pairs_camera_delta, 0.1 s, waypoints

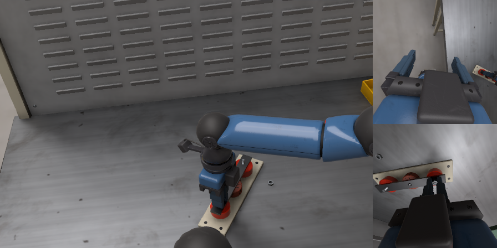R 78 175 1176, 9 73 68, -45 64 -62, 13. L -72 287 756, -41 56 72, 19 -71 67, 94. Base. Camera 1002, -9 -72 -68

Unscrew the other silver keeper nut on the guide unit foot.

R: position x=+1 y=+0 z=+0 rotation rx=+0.2 ry=+0.5 rz=+0.4 grip=+8 | L: position x=+0 y=+0 z=+0 rotation rx=+0.0 ry=-0.2 rz=+0.2 | base forward=+0 left=+0 turn_left=+0.0
